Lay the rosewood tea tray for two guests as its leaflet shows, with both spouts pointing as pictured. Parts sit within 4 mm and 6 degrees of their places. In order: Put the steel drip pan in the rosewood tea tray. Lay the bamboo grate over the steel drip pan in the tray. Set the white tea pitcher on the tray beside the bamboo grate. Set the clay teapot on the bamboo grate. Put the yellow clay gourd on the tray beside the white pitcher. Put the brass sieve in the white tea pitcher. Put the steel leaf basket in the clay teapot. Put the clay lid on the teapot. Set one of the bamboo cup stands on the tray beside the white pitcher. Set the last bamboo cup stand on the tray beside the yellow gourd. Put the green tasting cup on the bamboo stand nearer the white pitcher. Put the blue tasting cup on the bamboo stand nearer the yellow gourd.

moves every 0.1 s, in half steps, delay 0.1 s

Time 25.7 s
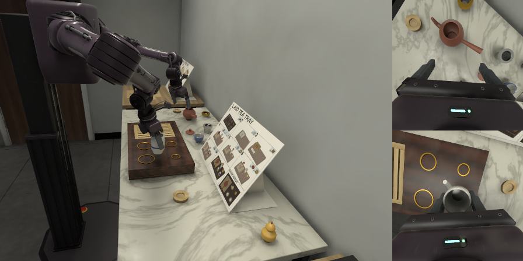C525 R472615462525595518559500420055e461517380 L491614586522593529579500439110e413537602

R506492542500464500500 L528510555502464498500
R504492544502464500500 L523516549500468500500
R504492546502464500500 L517520536500476500500
R507494548500464500500 L509516521502486500500
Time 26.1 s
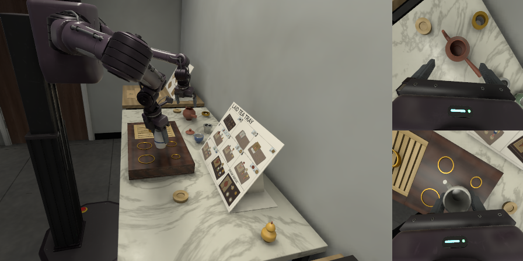C525 R474613472518595525580500440055e466517386 L497617598514593534592500462110e419538598

R507496550500464498500e533492548 L501508508
R509500551500464498500
R512504553500464500500
R513508547500470500500
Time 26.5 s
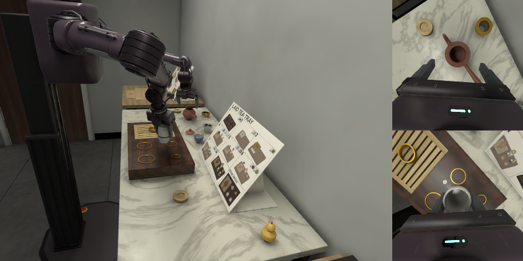C525 R476614485510595529595500468055e473516397 L498619600513593535594500465110e419538597

R511512533502478500500
R507512519502486500500
R503506506500494500500
hold
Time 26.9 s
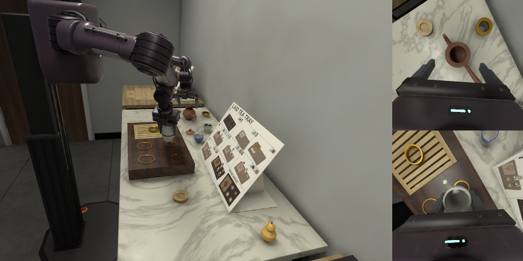C525 R478616490506595530598500479055e475517402 L498619600513593535594500465110e419538597

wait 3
R498498498
R497496496
L497496496
hold
